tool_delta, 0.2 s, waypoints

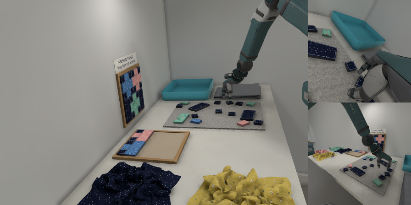R 357 465 1405, -17 99 -1, -16 -1 99, 28, tips 15 17 124, 15 76 126, 6 44 74. Base. Camera 518, -3 30 95, 99 10 0

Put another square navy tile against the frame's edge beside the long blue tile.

R466516499500501509501t500500500i499499499m500500500 B500500500
